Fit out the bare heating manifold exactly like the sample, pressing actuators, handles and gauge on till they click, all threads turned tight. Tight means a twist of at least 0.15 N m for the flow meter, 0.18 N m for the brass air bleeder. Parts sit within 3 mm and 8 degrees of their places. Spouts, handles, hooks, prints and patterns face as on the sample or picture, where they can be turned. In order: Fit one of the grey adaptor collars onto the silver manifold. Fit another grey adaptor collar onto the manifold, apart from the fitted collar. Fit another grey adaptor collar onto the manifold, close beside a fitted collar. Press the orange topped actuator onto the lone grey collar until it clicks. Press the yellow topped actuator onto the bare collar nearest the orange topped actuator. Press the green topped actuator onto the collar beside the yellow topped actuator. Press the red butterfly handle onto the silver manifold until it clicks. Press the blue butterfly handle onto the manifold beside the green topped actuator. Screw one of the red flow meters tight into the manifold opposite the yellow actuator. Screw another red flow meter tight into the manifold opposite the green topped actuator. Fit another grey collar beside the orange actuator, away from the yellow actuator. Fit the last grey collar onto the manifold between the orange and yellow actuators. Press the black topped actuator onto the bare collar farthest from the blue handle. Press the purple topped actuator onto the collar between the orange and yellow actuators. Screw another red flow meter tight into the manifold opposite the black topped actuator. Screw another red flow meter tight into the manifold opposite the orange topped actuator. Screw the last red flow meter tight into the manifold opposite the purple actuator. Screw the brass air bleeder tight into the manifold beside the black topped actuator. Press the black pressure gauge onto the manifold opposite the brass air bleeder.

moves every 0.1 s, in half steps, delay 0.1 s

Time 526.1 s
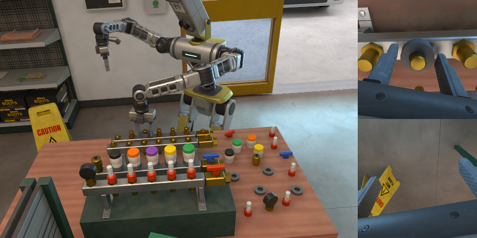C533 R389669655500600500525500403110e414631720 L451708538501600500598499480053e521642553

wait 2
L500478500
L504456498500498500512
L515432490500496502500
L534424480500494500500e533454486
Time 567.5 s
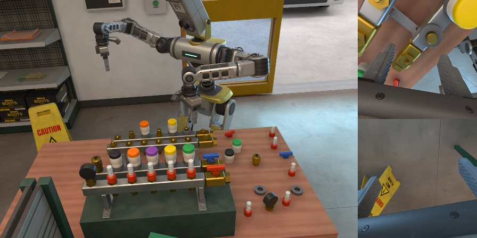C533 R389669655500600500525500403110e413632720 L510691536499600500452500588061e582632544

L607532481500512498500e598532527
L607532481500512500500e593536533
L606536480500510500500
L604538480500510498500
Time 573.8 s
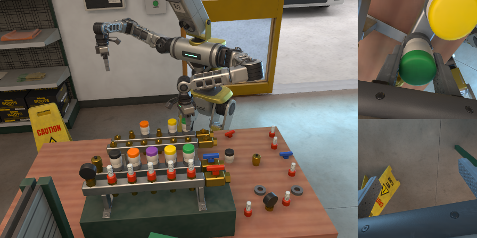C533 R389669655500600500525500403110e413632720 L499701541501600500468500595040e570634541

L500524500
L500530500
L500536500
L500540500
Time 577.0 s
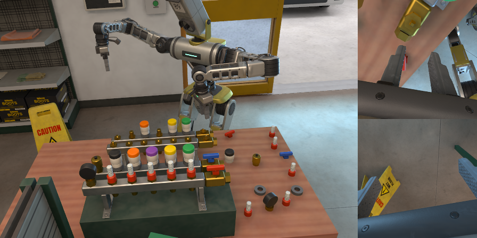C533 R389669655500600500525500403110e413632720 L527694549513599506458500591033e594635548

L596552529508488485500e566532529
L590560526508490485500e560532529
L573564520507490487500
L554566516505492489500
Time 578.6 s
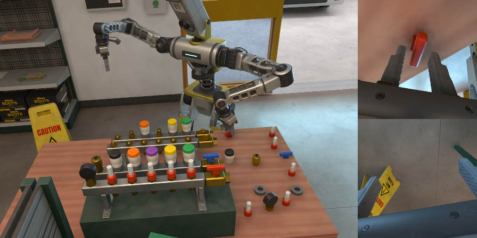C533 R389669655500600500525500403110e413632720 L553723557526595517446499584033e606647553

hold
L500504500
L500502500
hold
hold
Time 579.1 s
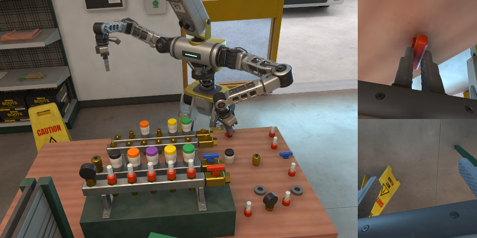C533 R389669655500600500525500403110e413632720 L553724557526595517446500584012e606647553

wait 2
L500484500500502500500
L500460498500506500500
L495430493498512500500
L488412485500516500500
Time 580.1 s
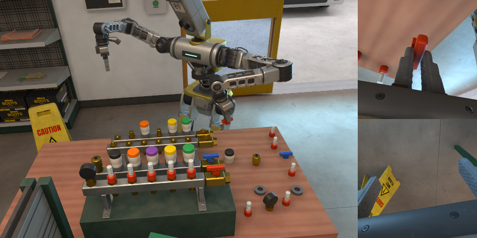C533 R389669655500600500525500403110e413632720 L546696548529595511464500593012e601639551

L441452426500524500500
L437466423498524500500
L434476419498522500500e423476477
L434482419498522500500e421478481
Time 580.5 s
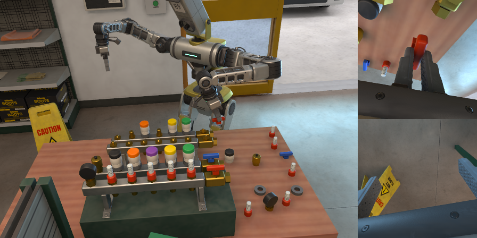C533 R389669655500600500525500403110e413632720 L533688531531595507481499598012e586633545

L439492425498520500500e424488485
L446502436498516500500e432498488
L465514456498510500500e457504493
L483520476498506500500
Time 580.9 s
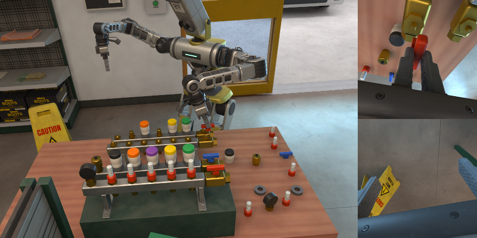C533 R389669655500600500525500403110e413632720 L522687518532595503493500600012e572632542

L495516491500504500500
hold
hold
hold
L500504500
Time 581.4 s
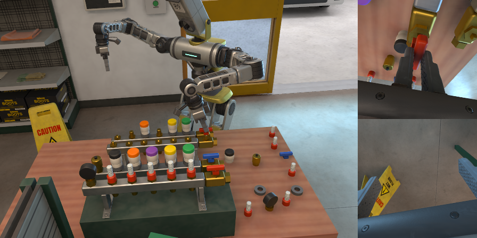C533 R389669655500600500525500403110e413632720 L521689516532595502495500600012e571633542

L500508500
L502510500500498500500
L502510500
L500512500
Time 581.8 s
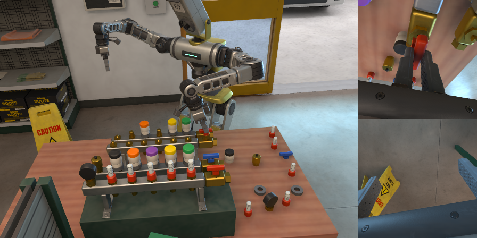C533 R389669655500600500525500403110e413632720 L521691516532595502494500600012e571633542

L500514500
L500514500
L500512500
hold
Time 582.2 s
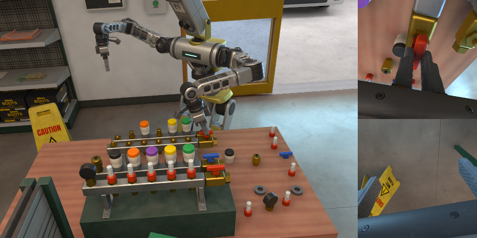C533 R389669655500600500525500403110e413632720 L521694516532595502494500600012e571635541

L500502500
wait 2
L502510500
L502516500
L504524500
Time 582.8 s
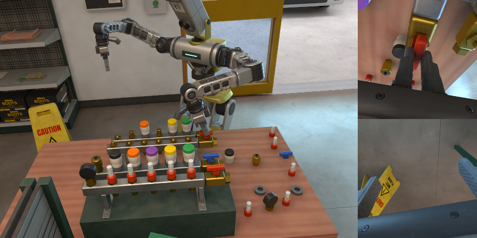C533 R389669655500600500525500403110e413632720 L521695516531595502494500600012e571635541

L504530500
L506536499
L506540499
L506540499500500500500
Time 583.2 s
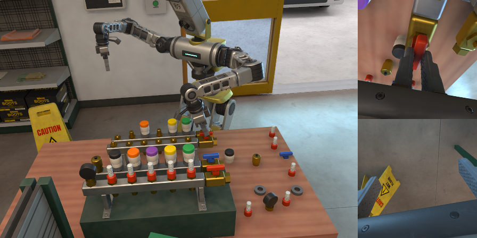C533 R389670655500600499525499403110e413632720 L521695516531595502494500600012e571635541

hold
hold
L504526500
L502512500
L500504500
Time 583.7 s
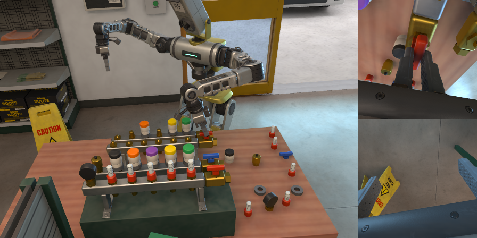C533 R389670655500600500525500403110e413632720 L521695516532595502494500600012e571635541

L500496500
hold
hold
hold
L500498500500500500510
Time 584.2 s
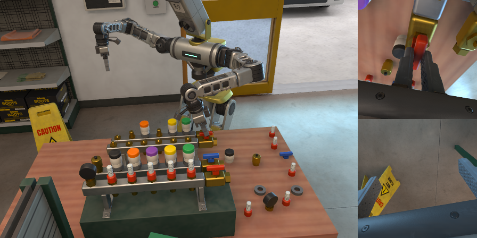C533 R389669655500600500525500403110e413632720 L521695516531595502494500600012e571635541

hold
L500500500
hold
hold
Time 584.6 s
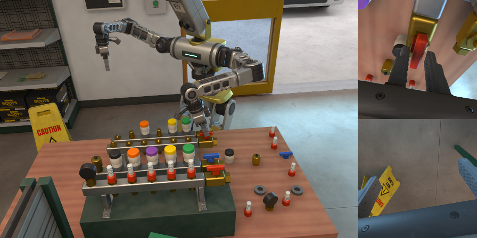C533 R389669655500600500525500403110e413632720 L521694516531595502494500600022e571635541

hold
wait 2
L504484500
L514466500500500502511
L542462499501500506500
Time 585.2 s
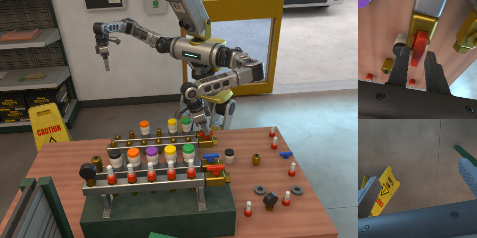C533 R389669655500600500525500403110e413632720 L522691516531595502494500600022e573634542

L574468495499500508500
L596482493499498508500
L602496494501498508500
L602506496501500508500
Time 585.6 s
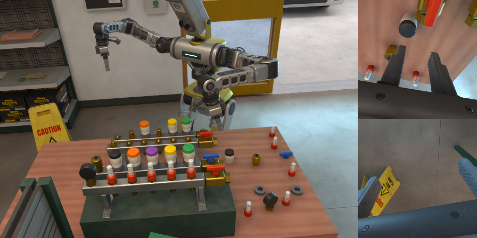C533 R389669655500600500525500403110e413632720 L541687516525597502493500600033e592635547

L602510496499500508500
L602512494499500508500
L602514494501500510500
L602516494501498510500
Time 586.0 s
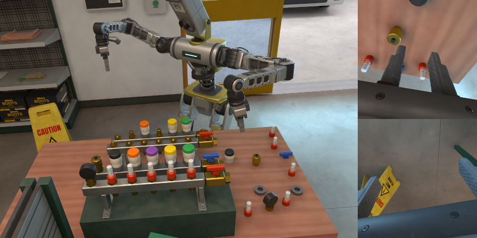C533 R389669655500600500525500403110e413632720 L563689515518598501493500600033e611643557

L604516494499498508500
L602516494499500508500
L600520494499500508500
L598528495499498508500e539534556
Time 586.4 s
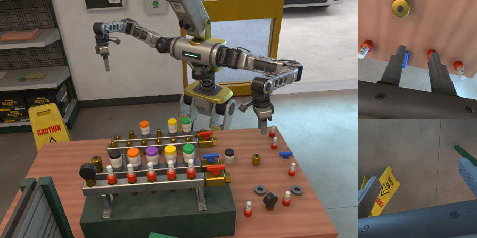C533 R389669655500600500525500403110e413632720 L585693514510599501493500600033e623650570

L596538495499498508500e532536551
L586552494499500510500e525530543
L576566495499500508500e518526536
L556572497499500506500
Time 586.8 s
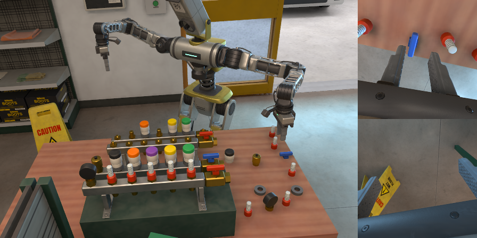C533 R389669655500600500525500403110e413632720 L604704513503600501492500600033e629657580

L534572498499500506500
L516558500
L504536500500498502500
L500516500
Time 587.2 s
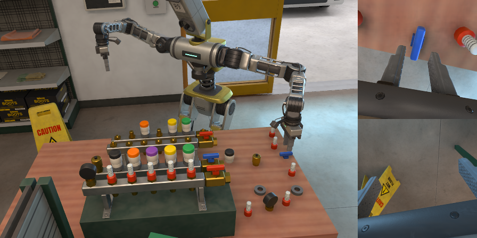C533 R389669655500600500525500403110e413632720 L609716513500600500492500600033e630658582

hold
hold
hold
L500514500
L500528500500502500500
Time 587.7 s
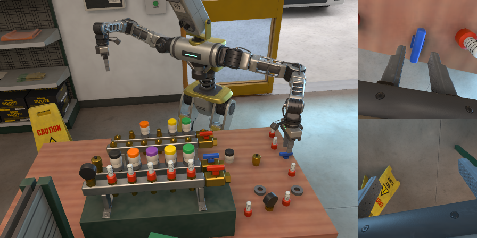C533 R389669655500600500525500403110e413632720 L609717513500600500491500600033e630658582

L500532500
L498530500
L498522498
L500512500500500500467
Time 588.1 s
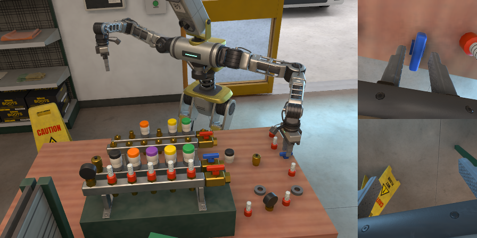C533 R389669655500600500525500403110e413632720 L609724513500600500492500600033e629657581

L500504500
L500502502
L500502500
hold
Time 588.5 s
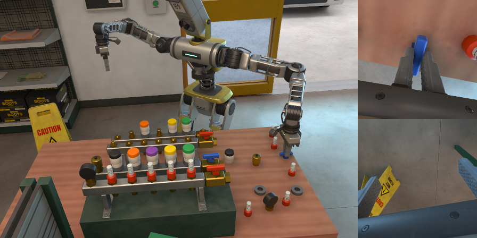C533 R389669655500600500525500403110e413632720 L609725513500600500492500600012e629657581

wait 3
L496482502
L487460506e503510508
L457446513
L428442522
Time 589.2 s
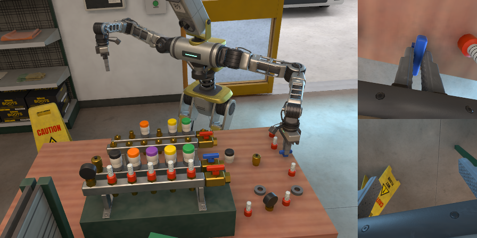C533 R389669655500600500525500403110e413632720 L607719514500600500492500600012e630658582

L409448531500502500500
L401458534
L397468534
L396472536
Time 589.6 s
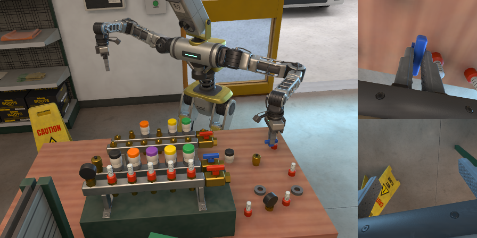C533 R389669655500600500525500403110e413632720 L587709520500600500493501600012e628656578

L396476536
L395476534
L395476534
L396476536
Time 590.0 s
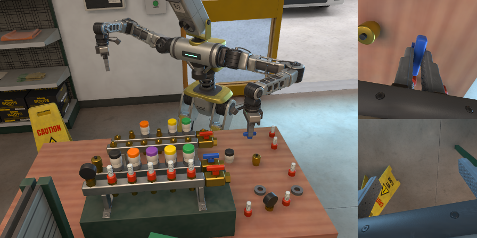C533 R389669655500600500525500403110e413632720 L564703527500600500493500600012e622650568

L396478536e443458444
L395478534500502500500e433448441
L395478534
L396484536
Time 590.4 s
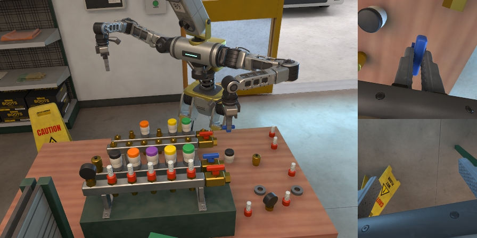C533 R389670655500600500525500403110e413632720 L541699535501600500494501600012e608640555

L403492533
L415500528
L440510519
L467516510
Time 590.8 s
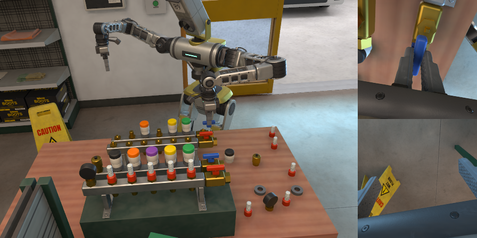C533 R389669655500600500525500403110e413632720 L521697541501600500494500600012e591635547

L486512504
hold
hold
L502500500
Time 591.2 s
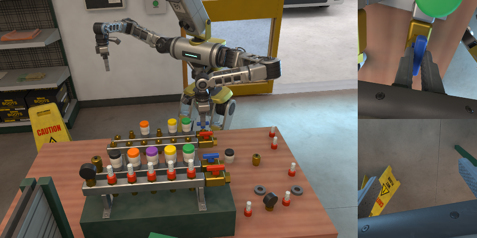C533 R389669655500600500525500403110e413632720 L519699542500600500494500600012e590635546

hold
hold
L500504500
L500508500
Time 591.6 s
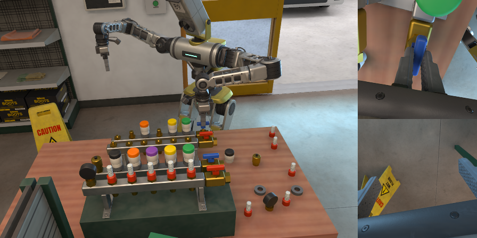C533 R389669655500600500525500403110e413632720 L519700542500600500494500600012e590635546

L500510500
L500510500
L500512500
L500512500
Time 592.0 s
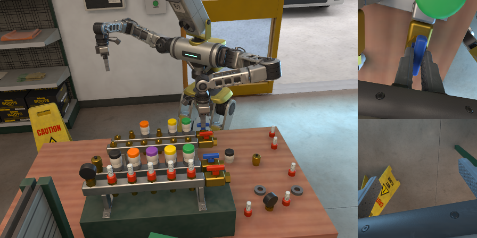C533 R389669655500600500525500403110e413632720 L519702542500600500494500600012e590636546

L500512500
L500512500
L500508500
hold
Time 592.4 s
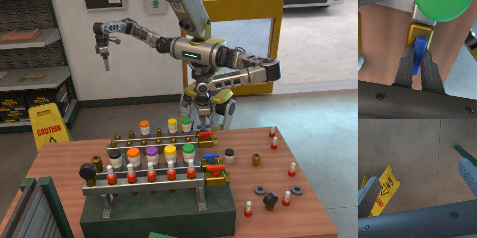C533 R389669655500600500525500403110e413632720 L519704542500600500494500600012e589637546

hold
L500508500
L500516500e500496500
L500524500
L500530500
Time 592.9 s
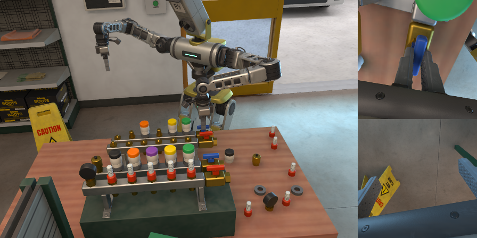C533 R389669655500600500525500403110e413632720 L519704542500600499494501600012e589636546

L500534500
L500538500
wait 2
L500526500
L500514500
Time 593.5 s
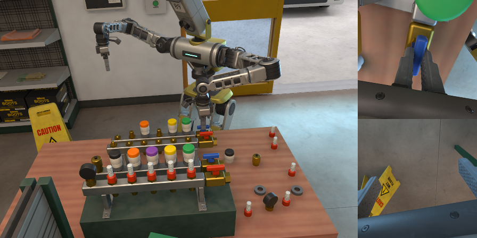C533 R389670655500600499525499403110e413632720 L519704542500600499494501600012e589636546

L500504500
L500496500
hold
hold
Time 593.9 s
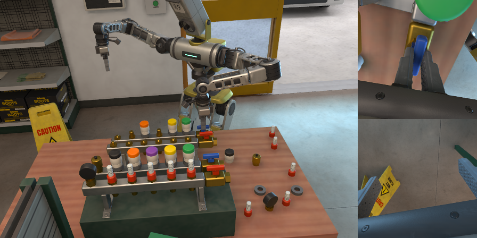C533 R389669655500600500525500403110e413632720 L519704542500600500494500600012e590636546

L500498500502500500510
L500500500
hold
hold
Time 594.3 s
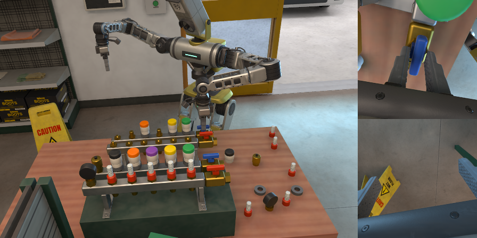C533 R389669655500600500525500403110e413632720 L519704542500600500494500600022e590636546

hold
hold
L502484502500498500500
L510466501500496500527
L537458504500490500500
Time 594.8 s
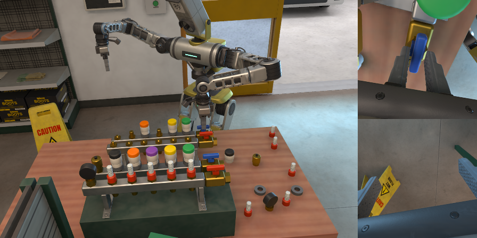C533 R389669655500600500525500403110e413632720 L520701542500600500492500600040e591635546

L565464508500482500500
L588478512500478500500
L600492512500476500500
L604502512500474500500
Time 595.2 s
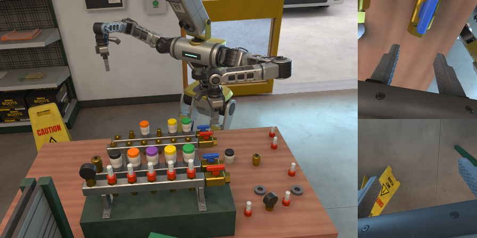C533 R389669655500600500525500403110e413632720 L537696545500600500477500597049e609640556

L604508512500472500500
L604512514500472498500
L604514512500472498500
L604514512500472498500e554572596
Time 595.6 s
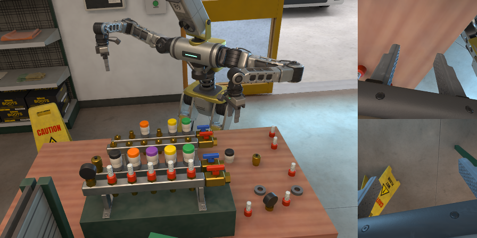C533 R389669655500600500525500403110e413632720 L559698548499600500458500591049e626654574

L604516512502472498500e546562601
L602516512502472500500e538534604
Re504492500 L604518512500472498500e535506609
L604520512500474498500e529484607
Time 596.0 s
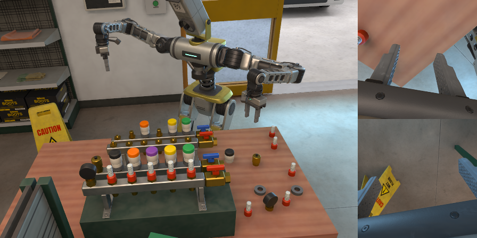C533 R389669655500600500525500403110e414631720 L582701551499600500439499580049e635663597

L600522512500476498500e522468602
L590526510500478498500e514466585
L575528507500482498500
L549528504500488500500
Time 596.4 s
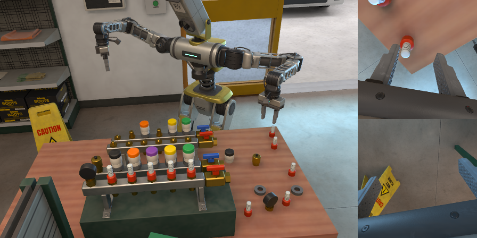C533 R389670655500600500525500403110e414631720 L601706553500600500427500569049e637657616

L525526503500492500500
L508516501
hold
hold
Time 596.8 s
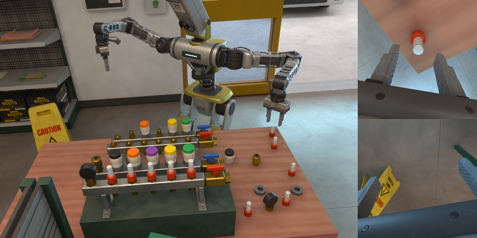C533 R389669655500600500525500403110e414631720 L604710554500600500425500566049e637657618

hold
L500520500
L500542502
L500560502e500508504
L500566502e498512496
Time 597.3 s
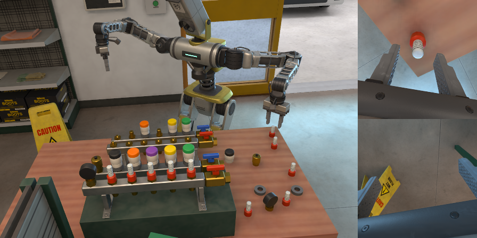C533 R389669655500600500525500403110e414631720 L604716554500600500425500566049e637658618

L500556500e500508496
L500542500e499504494
L500524502
L498510500500500500460
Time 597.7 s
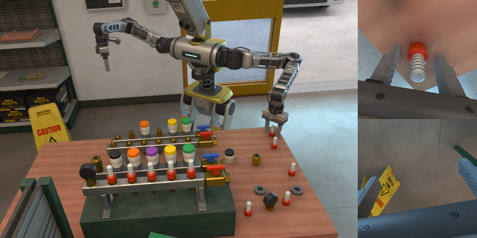C533 R389669655500600500525500403110e414631720 L604727554500600500425500566049e637659617

L500504500500498500460
L500502500500500500460
L500502500500500500490
L500502500500500500490
